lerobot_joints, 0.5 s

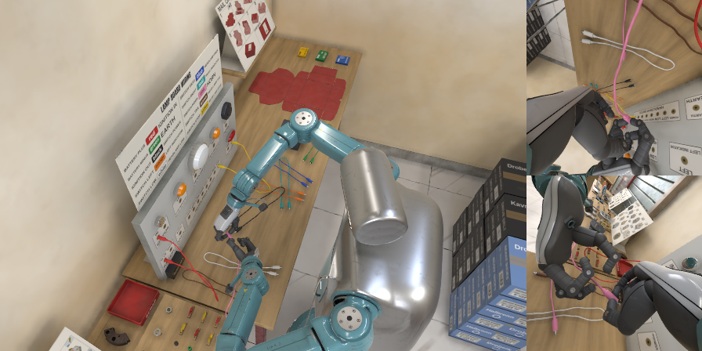R joints 100 30 -106 100 83 -40 14, 487 -24 186, -1 0 -100, 50 87 0, 1, tips 18 35 106, 19 57 107, 6 45 63. L joints 80 41 -105 125 2 -29 -56, 455 -10 214, 85 -53 3, 36 61 71, 13, tips 17 -27 106, 17 -67 108, 6 -43 74. Torso joints 356. Base. Camera 154 583 1329, 20 -61 -77, -95 -32 0
{"right_j1.pos": 99.7, "right_j2.pos": 29.7, "right_j3.pos": -105.9, "right_j4.pos": 100.0, "right_j5.pos": 83.0, "right_j6.pos": -39.8, "right_j7.pos": 14.5, "right_grip.pos": 1, "right_thumb_x.pos": 17.7, "right_thumb_y.pos": 35.1, "right_thumb_z.pos": 105.9, "right_index_x.pos": 19.2, "right_index_y.pos": 56.6, "right_index_z.pos": 107.2, "right_middle_x.pos": 6.2, "right_middle_y.pos": 44.7, "right_middle_z.pos": 62.9, "left_j1.pos": 80.4, "left_j2.pos": 40.9, "left_j3.pos": -104.8, "left_j4.pos": 125.2, "left_j5.pos": 1.7, "left_j6.pos": -29.2, "left_j7.pos": -56.0, "left_grip.pos": 13, "left_thumb_x.pos": 16.9, "left_thumb_y.pos": -27.0, "left_thumb_z.pos": 106.1, "left_index_x.pos": 17.3, "left_index_y.pos": -66.6, "left_index_z.pos": 107.5, "left_middle_x.pos": 6.5, "left_middle_y.pos": -43.2, "left_middle_z.pos": 74.2, "t1.pos": 355.6, "forward.pos": 0.0, "left.pos": 0.0, "turn_left.pos": 0.0}

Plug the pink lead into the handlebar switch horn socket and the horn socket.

{"right_j1.pos": 99.7, "right_j2.pos": 29.7, "right_j3.pos": -105.9, "right_j4.pos": 100.2, "right_j5.pos": 82.8, "right_j6.pos": -39.8, "right_j7.pos": 14.7, "right_grip.pos": 0, "right_thumb_x.pos": 18.7, "right_thumb_y.pos": 41.7, "right_thumb_z.pos": 102.8, "right_index_x.pos": 20.1, "right_index_y.pos": 50.6, "right_index_z.pos": 103.9, "right_middle_x.pos": 6.2, "right_middle_y.pos": 44.8, "right_middle_z.pos": 62.9, "left_j1.pos": 77.2, "left_j2.pos": 37.4, "left_j3.pos": -103.3, "left_j4.pos": 116.0, "left_j5.pos": -2.1, "left_j6.pos": -21.5, "left_j7.pos": -56.2, "left_grip.pos": 14, "left_thumb_x.pos": 16.9, "left_thumb_y.pos": -26.7, "left_thumb_z.pos": 106.3, "left_index_x.pos": 17.4, "left_index_y.pos": -66.7, "left_index_z.pos": 107.3, "left_middle_x.pos": 5.7, "left_middle_y.pos": -43.7, "left_middle_z.pos": 74.1, "t1.pos": 355.6, "forward.pos": 0.0, "left.pos": 0.0, "turn_left.pos": 0.0}
